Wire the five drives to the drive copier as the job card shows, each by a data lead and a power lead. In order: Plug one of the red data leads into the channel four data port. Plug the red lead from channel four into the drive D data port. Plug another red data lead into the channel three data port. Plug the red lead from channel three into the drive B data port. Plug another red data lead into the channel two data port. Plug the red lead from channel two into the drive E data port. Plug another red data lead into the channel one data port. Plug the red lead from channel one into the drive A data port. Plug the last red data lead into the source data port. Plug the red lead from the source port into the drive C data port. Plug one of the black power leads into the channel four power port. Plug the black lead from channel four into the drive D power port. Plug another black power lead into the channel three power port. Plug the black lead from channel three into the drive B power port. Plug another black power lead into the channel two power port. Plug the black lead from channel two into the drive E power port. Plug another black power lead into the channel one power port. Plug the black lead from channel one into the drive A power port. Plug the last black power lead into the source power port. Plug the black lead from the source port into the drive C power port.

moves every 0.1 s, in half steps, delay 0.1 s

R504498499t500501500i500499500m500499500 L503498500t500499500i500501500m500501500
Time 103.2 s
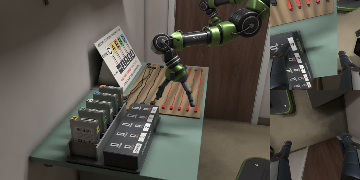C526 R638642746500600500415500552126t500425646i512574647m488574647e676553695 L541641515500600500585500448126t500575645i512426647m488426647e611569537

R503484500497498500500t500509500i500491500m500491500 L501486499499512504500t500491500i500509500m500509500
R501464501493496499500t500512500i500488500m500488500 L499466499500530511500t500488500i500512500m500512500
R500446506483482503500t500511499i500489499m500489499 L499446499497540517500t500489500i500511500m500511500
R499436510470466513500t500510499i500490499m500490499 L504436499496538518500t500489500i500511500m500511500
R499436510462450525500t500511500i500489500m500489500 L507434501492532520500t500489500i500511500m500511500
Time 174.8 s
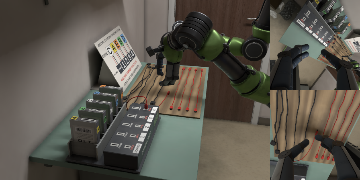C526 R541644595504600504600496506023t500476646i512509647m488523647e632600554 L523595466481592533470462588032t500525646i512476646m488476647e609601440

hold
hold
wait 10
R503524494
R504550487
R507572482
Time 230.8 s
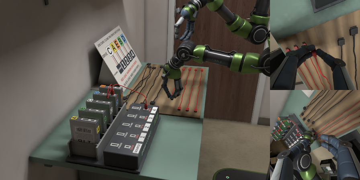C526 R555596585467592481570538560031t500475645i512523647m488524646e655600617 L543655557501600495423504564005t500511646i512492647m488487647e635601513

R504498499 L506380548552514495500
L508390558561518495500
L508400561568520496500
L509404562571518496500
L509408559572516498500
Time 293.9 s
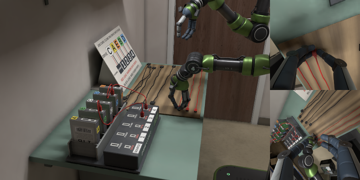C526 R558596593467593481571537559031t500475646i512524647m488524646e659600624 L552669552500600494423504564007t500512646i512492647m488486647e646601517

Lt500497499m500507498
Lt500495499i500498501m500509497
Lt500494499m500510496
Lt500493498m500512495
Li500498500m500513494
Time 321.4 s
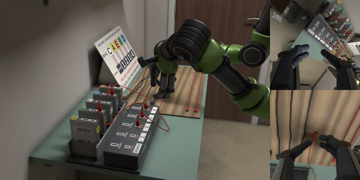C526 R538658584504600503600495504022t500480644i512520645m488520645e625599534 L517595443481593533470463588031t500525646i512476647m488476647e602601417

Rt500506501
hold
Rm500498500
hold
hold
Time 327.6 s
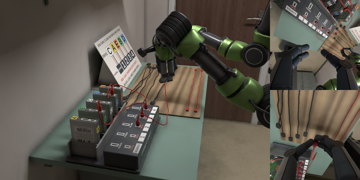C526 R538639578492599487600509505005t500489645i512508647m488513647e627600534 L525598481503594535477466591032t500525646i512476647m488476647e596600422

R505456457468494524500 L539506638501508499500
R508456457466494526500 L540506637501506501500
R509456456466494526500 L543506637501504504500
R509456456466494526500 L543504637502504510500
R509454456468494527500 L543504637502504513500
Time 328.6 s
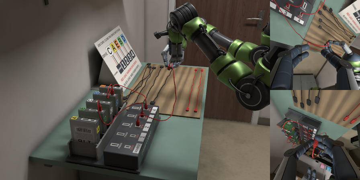C526 R540620560461573444589546499005t500489645i512508647m488513647e636601528 L542601539496594535488465593032t500525646i512476647m488476647e592596443

R507480479486498512500 L522500555
R504488487 L510498527503500508500
hold
R501496496499500501500
L503498497
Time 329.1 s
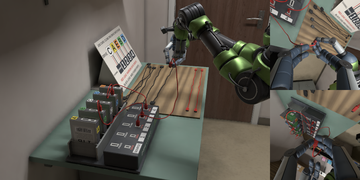C526 R541616557457566438586551496005t500489645i512508647m488513647e637601527 L545601548490593536491463592032t500525646i512476647m488476647e593595446

hold
hold
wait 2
L500498494
hold
hold
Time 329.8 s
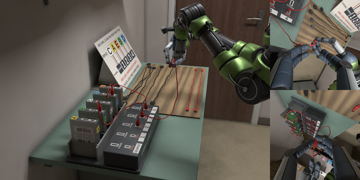C526 R541616557457565438586552496005t500489645i512508647m488513647e637601527 L545601548489592537491463592032t500525646i512476647m488476647e593595446

hold
hold
L500514503
L499528507
L496542510
L496544510500500497500
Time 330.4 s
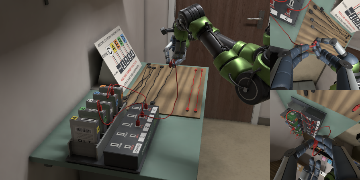C526 R541616557457565438586552496005t500489645i512508647m488513647e637601527 L544603548489592537491463592032t500525646i512476647m488476647e593595445

L494546511
L494544511
L496540510
L497534509
L499526504500502500500
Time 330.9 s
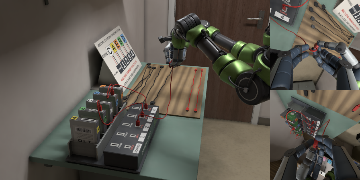C526 R541616557457565438586552496005t500489645i512508647m488513647e637601527 L543613551491593536491463592032t500525646i512476647m488476647e593595445

L500516503
L500508500
hold
hold
hold
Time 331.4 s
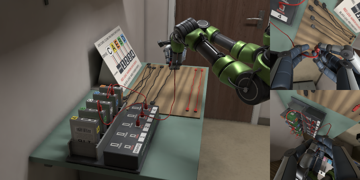C526 R541616557457565438586552496005t500489645i512508647m488513647e637601527 L543616552491593536491463593032t500525646i512476647m488476647e593595445

hold
hold
hold
Rt500501500m500498499 Lt500497500i500503500m500504500
Ri500499500m500496499 Lt500495500i500505500m500505500
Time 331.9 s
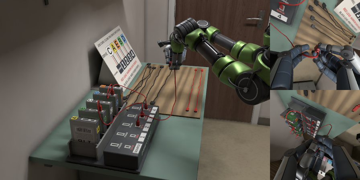C526 R541616557457565438586552496005t500489645i512508647m488513647e637601527 L543616552491593536491463592032t500525646i512476647m488476647e593595445

Rt500502500m500495498 Lt500495500i500505500m500505500
Rt500503499m500493497 Lt500495500i500505500m500505500
Rt500505499 Lt500495500i500505500m500505500
Rt500506498 Lt500495500i500505500m500505500
Lt500495500i500505500m500506500
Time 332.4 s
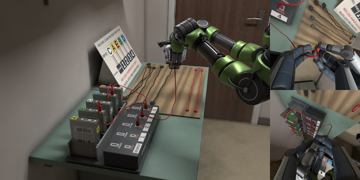C526 R541616557457565438586552496005t500488646i512508647m488513647e637601527 L543616552491593536491463592018t500518646i512483647m488483647e593595445

Lt500495500i500505500m500506500
Lt500494500i500505500m500501500
Rt500501499m500497500 Lt500499500i500505500m500500499
Rt500502498m500496499 Lt500500499i500505500
Rm500495499 Li500505500
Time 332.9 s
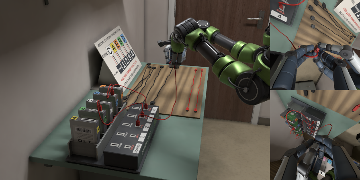C526 R541616557457565438586552496005t500488646i512508647m488513647e637601527 L543616552491593536491463592009t500514647i512490647m488484648e593595445

Rt500504497m500494498 Li500506500
Rt500505498m500493498 Li500506500
Rt500506498i500500499m500493497 Lt500497499i500502499m500503499
Lt500493497i500504497m500506498
Lt500489496i500507496m500508497
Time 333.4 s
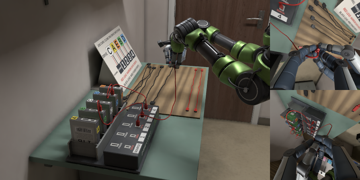C526 R541616557457565438586552496005t500488645i512508647m488513647e637601527 L543616552491593536491463593008t500515646i512495648m488485647e593595445

Lt500489496m500508497
Rt500501501i500499500
Rt500502501
Rt500503501
Rt500505499
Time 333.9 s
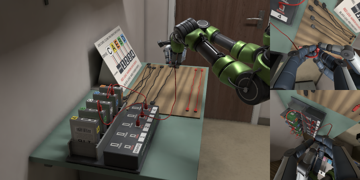C526 R541616557457565438586552496005t500487646i512508647m488512647e637601527 L543616552491593536491463593004t500512645i512495647m488487646e593595445

Rt500507498
Rt500507497
hold
hold
hold
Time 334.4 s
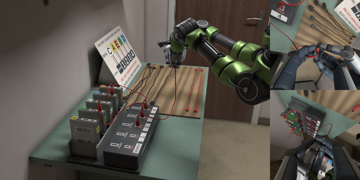C526 R541616557457565438586552496004t500489647i512508647m488512647e637601527 L543616552491593536491463593004t500512645i512495647m488487646e593595445

R501500496
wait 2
R504500499t500500499m500496499
R506498503t500500499m500499500
R509500511t500499500i500502500m500502500
R510500521t500499500i500503500m500504500
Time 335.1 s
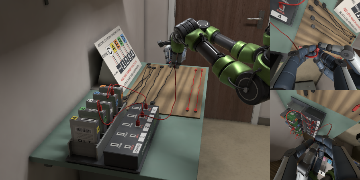C526 R541616557457565438586552496006t500487646i512508647m488512647e637601527 L543616552491593536491463593004t500512645i512495647m488487646e593595445

R512502528t500497500i500505500m500505500
R512502531t500493500i500508500m500508500 Lt500495498i500506497m500502499
R513502530t500486499i500515500m500514499 Lt500498499i500505498m500498501
R512502528t500480499i500521500m500520500
R512502528t500477499i500526500m500524500
